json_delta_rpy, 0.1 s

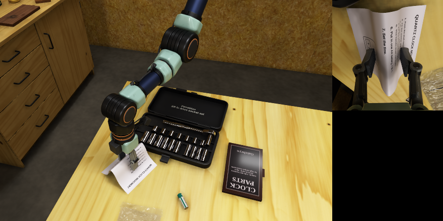R 495 -185 956, 0 0 -100, 42 91 0, 44. Base. Camera 944 52 1657, -70 -17 -69, -23 97 0

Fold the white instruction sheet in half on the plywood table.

{"arm": {"grip": 0.35}}
